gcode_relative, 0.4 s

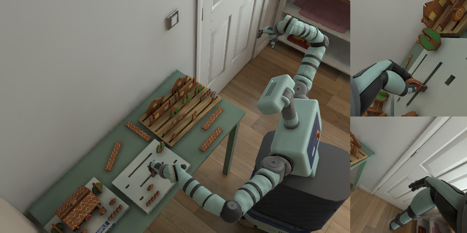R 379 -411 295, 0 0 -100, 87 -50 0, 81, tips 13 -10 103, 18 89 104, 3 90 105. L 661 396 73, 25 7 -97, -92 33 -22, 4, tips 12 -31 104, 17 -47 105, 3 -47 106. Base. Camera 223 1004 1647, 25 -50 -83, -92 -40 -4

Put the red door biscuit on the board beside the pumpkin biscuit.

T2 G91 G1 X-5.9 Y-2.7 Z-4.9 A0.0 B0.0 C0.0 S0.0
